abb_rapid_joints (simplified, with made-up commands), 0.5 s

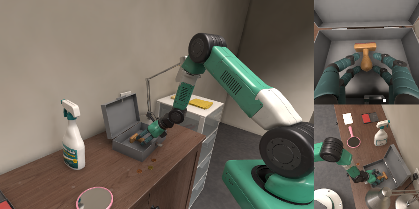R joints 68 55 113 -41 -31 102, 361 -506 33, 53 -39 -75, -59 -80 0, 31, tips 18 -23 147, 18 23 146, -18 23 146, -18 -23 147. Torso joints 826. Camera 472 326 534, -18 -92 -34, -98 16 10
MoveAbsJ [67.6,54.9,112.8,-41.0,-31.1,102.0], v10, fine, tool0;
g_MoveTo 30.6;
Set_thumb [18.3,-23.5,146.6];
Set_index [18.4,23.2,146.3];
Set_middle [-18.4,23.3,146.4];
Set_ring [-18.4,-23.1,146.6];
Set_torso [825.8];

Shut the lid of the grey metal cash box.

MoveAbsJ [68.1,45.7,115.7,-49.1,-28.8,104.2], v150, fine, tool0;
g_MoveTo 73.8;
Set_thumb [18.3,-45.0,146.4];
Set_index [18.4,45.3,146.1];
Set_middle [-18.4,44.5,146.3];
Set_ring [-18.4,-45.3,146.4];
